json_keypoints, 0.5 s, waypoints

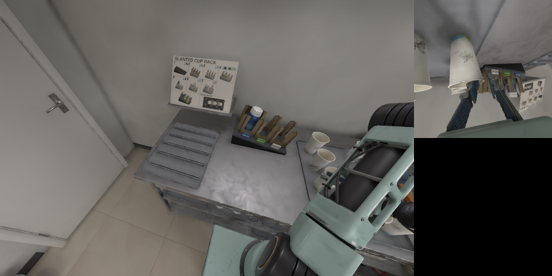R 441 -282 997, 72 44 -54, -53 85 0, 27. Base. Head 17 47. Camera -4 158 1570, 65 20 -73, 29 -96 0
{"arm": {"points": [355.3, -334.4, 1062.1, 453.7, -301.7, 997.3, 428.9, -261.5, 997.1]}, "base": [0.0, 0.0, 0.000], "head": [0.297, 0.819]}

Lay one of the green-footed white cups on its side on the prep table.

{"arm": {"points": [354.9, -333.0, 1060.4, 446.3, -289.3, 995.3, 435.7, -272.0, 995.2]}, "base": [0.1, 0.0, 0.000]}
